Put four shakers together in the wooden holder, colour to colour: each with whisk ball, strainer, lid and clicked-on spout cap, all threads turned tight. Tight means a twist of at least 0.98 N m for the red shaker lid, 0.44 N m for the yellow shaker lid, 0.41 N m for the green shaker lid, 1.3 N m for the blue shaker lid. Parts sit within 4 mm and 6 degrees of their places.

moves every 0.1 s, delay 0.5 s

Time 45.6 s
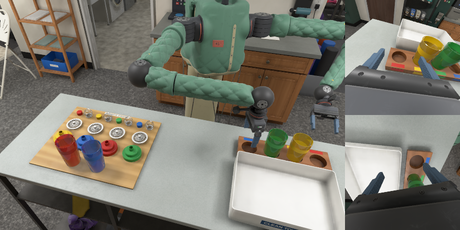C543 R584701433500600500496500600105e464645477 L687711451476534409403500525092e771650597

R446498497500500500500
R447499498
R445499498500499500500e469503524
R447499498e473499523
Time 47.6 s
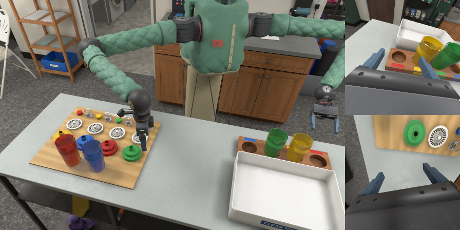C543 R468700426501600500493500600105e401648534 L686711451476534409403500525092e771650597

R449498498500499500500
R449497498
R456499499
R463501499
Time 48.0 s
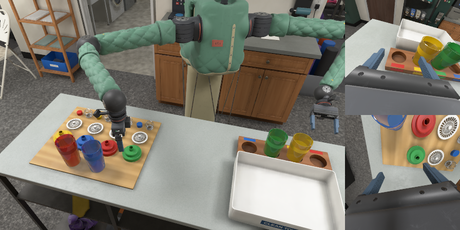C543 R445700425500600500492500600105e396649543 L686711451476534409403500525092e771650597

R475503499
R485505500e502498496 Le499501494
R494504501
hold
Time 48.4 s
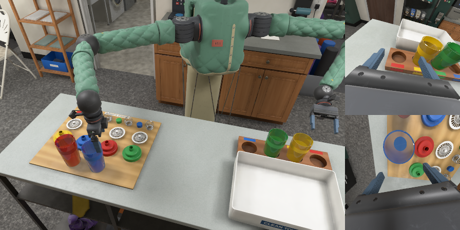C543 R423700424501600501491499600105e394650548 L686711451476534409403500525092e771650597

hold
hold
hold
hold
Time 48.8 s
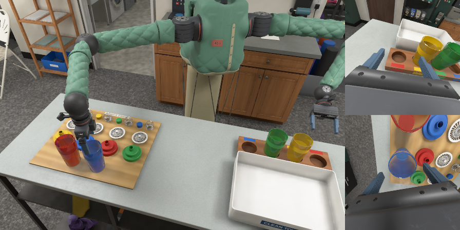C543 R415703423500600501491499600105e393649549 L686711451476534409403500525092e771650597

R502497501
R503497501
hold
R502498502
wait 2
R501508501
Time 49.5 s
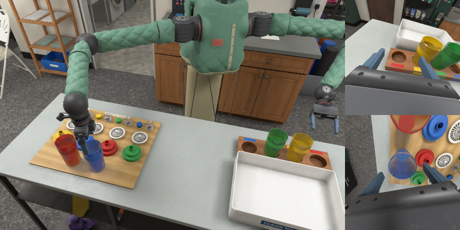C543 R415703424500600501491499600105e393649549 L686711451476534409403500525092e771650597

R502518501
R502526501
R501528501
R501523501
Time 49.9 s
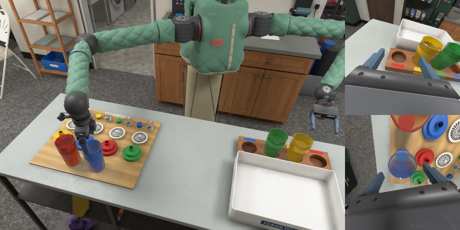C543 R415703424500600501491499600105e393649549 L686711451476534409403500525092e771650597

R501514502
R501506502
hold
R501498501
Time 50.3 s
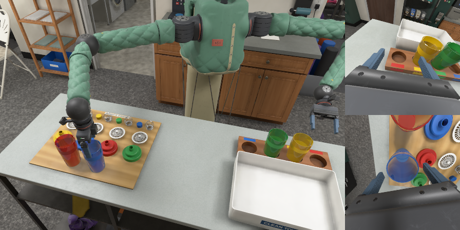C543 R416712424500600501491499600105e394651548 L686711451476534409403500525092e771650597

R501498501499500500476
hold
hold
hold
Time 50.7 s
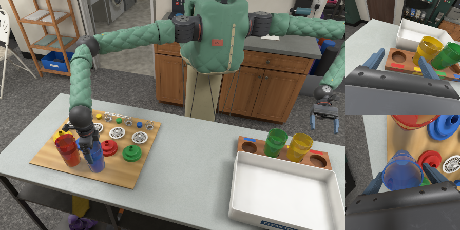C543 R416718424500600501491499600105e394652548 L686711451476534409403500525092e771650597

R501496501500500500494
R501487501
R501476501
R501463502
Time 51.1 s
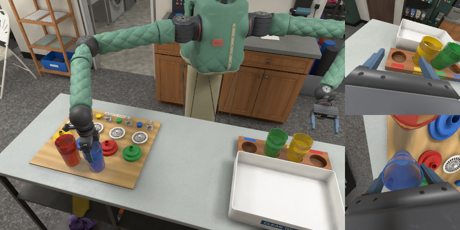C543 R416719424500600500491500600084e394652549 L686711451476534409403500525092e771650597

R502454502
R505454502
R512461503
R526472505
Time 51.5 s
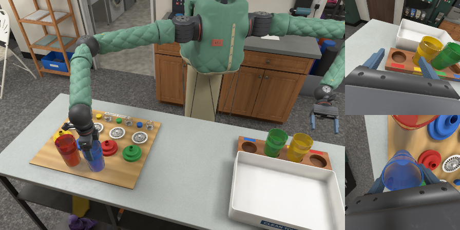C543 R416714423500600500491500600084e393651549 L686711451476534409403500525092e771650597

R540482507
R550490508500499500500
R553496509
R554498509
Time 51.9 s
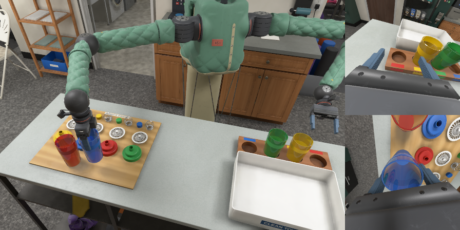C543 R418696424500600500491500600084e393649549 L686711451476534409403500525092e771650597

R552499509500499500500
R553499509
R555498509
R553498509
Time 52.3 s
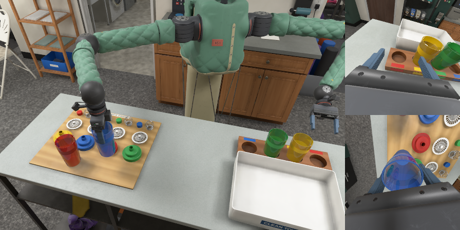C543 R438692427500600500490500599084e395649546 L686711451476534409403500525092e771650597

R553498509
R554498509500499500500
R553499509
R553499509e519481472 Le500501494
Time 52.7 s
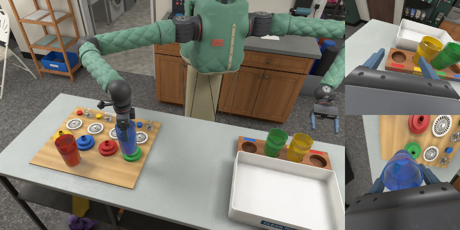C543 R461692430500600500489500599084e398650539 L686711451476534409403500525092e771650597

R552498509500499499500e520479471
R558495510e524483467
R556497509500499500500
R553500509
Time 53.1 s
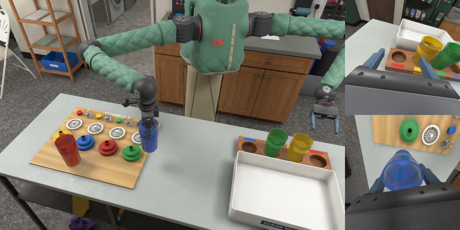C543 R485692433499600500488500599084e403651530 L687711451476534409403500525092e771650597

R552498509
R552499509
R553499509500499500500e534497465
R553499509e535496466
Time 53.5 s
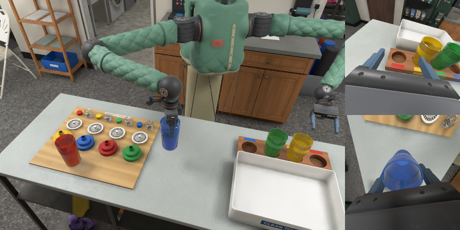C543 R508692437500600500487500599084e411644518 L687711451476534409403500525092e771650597

R552499509e535498468
R551499509500499499500e539498468
R552499509
R552498508
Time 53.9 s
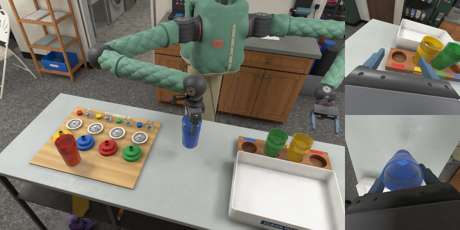C543 R531692440499600500486500599084e423643505 L687711451476534409403500525092e771650597

R551499509
R551499509500499500500
R551499509e548497474
R551499509
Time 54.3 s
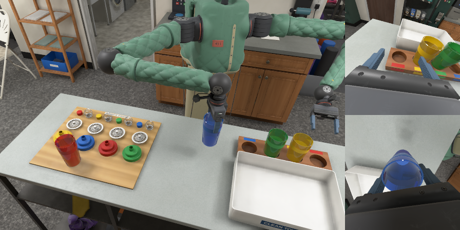C543 R555692443500600500485500599084e438642492 L687711451476534409403500525092e771650597

R550500509
R545506508500499499500
R539512507
R525520505
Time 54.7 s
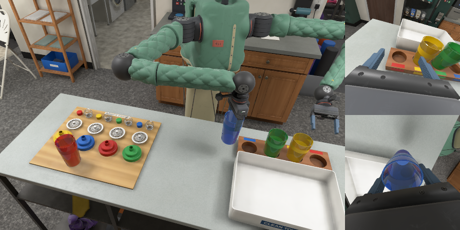C543 R578693446499600501484499599084e457641481 L687711451476534409403500525092e771650597

R513526503
R503523502e511513496
R499516501e505509498
R498507501
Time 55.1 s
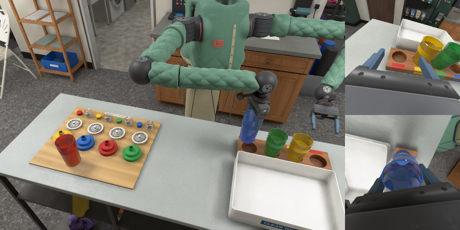C543 R599696449500600501484499599084e474642473 L687712451476534409403500525092e771650597

hold
hold
hold
hold
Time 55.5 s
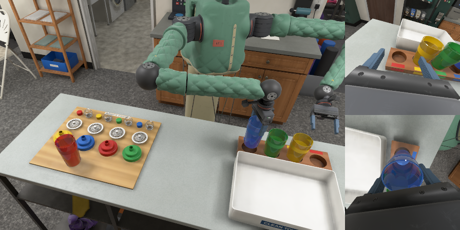C543 R603706450500600500484500599084e478646472 L687711451476534409403500525092e771650597

hold
hold
R496499501
hold
hold
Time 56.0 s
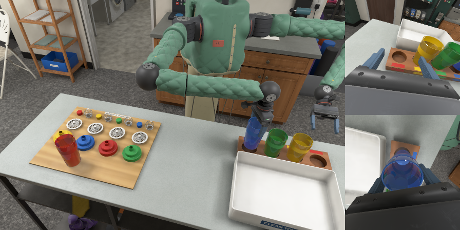C543 R603707450500600500484500599084e478647471 L687711451476534409403500525092e771650597

hold
R499507501
R499516502
R499521502
R499521501
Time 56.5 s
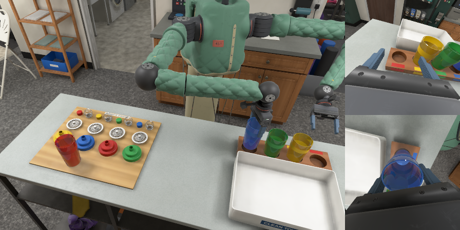C543 R602707450500600500484500599084e477647472 L687711451476534409403500525092e771650597

R499517500
R499513501
R499506502
hold
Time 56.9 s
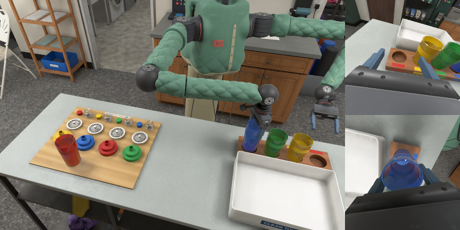C543 R602713450500600501484499599084e477650472 L687711451476534409403500525092e771650597

hold
R498499501500500500500
R499500501500500500513
hold
